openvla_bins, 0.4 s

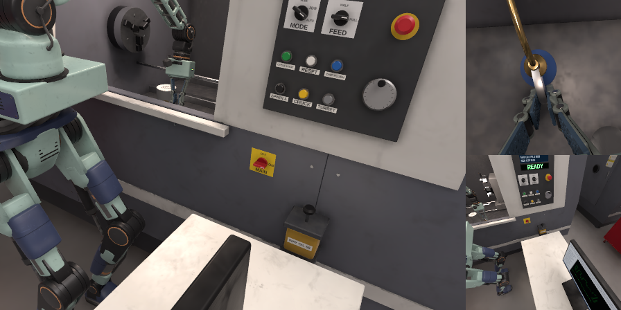R -219 -184 1308, -14 96 25, -97 -18 18, 12. Camera 612, 7 -87 -50

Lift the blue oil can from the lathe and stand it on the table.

136 77 109 128 128 128 0
